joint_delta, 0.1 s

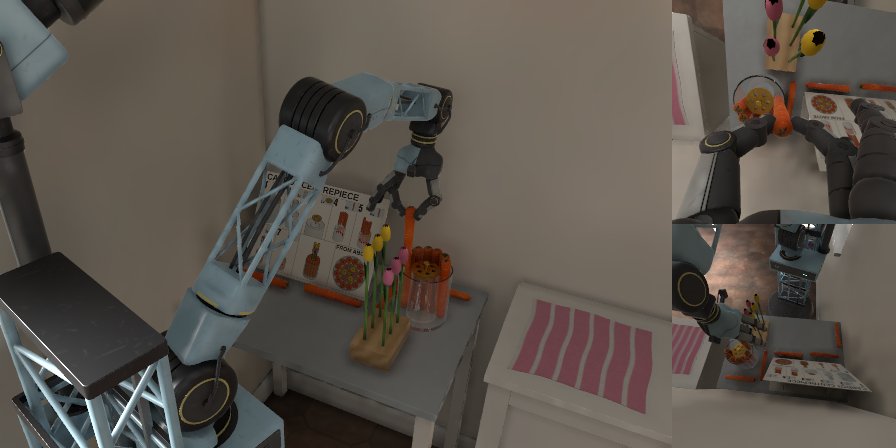R joints 9 33 19 77 -8 78 -99, 777 53 1076, -11 2 -99, -33 94 6, 16, tips 0 -22 175, 30 95 176, 0 18 178, -30 95 176. Torso joints 414. Base. Camera -316 -678 1806, 64 57 -51, 68 -74 2

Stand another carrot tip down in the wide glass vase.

R501512498531496456502485t500511496i500500500m500482493r500500500
